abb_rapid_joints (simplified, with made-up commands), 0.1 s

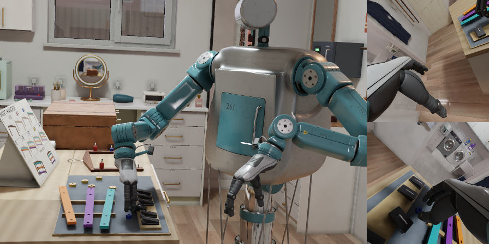R joints 43 19 -48 80 53 -62 -23, 505 -55 49, 0 0 -100, 50 87 0, 27, tips 15 26 124, 24 68 125, 6 68 125. L joints 3 57 -17 135 28 -76 46, 380 291 125, 0 0 -100, -100 0 0, 96, tips 15 12 123, 21 -106 124, 4 -106 125. Torso joints 409. Base. Camera 1305 1147 530, -63 -76 -15, -78 63 5
T_ROB_R: MoveAbsJ [42.6,19.0,-48.0,80.5,53.5,-61.8,-22.6], v10, fine, tool0;
T_ROB_R: g_MoveTo 27.2;
T_ROB_R: Set_thumb [14.8,25.6,124.4];
T_ROB_R: Set_index [24.0,67.6,125.1];
T_ROB_R: Set_middle [6.3,67.9,124.8];
T_ROB_L: MoveAbsJ [2.9,56.7,-16.5,135.1,28.4,-76.4,46.3], v10, fine, tool0;
T_ROB_L: g_MoveTo 96.0;
T_ROB_L: Set_thumb [15.2,12.0,123.1];
T_ROB_L: Set_index [21.2,-105.6,124.2];
T_ROB_L: Set_middle [4.1,-106.2,125.3];
Set_torso [409.0];
Set_base [0.0,0.0,0.0];

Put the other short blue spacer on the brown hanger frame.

T_ROB_R: MoveAbsJ [41.6,18.5,-48.4,78.4,53.3,-59.7,-24.1], v100, fine, tool0;
T_ROB_R: g_MoveTo 27.5;
T_ROB_R: Set_thumb [14.9,25.4,124.5];
T_ROB_R: Set_middle [6.3,68.0,124.8];
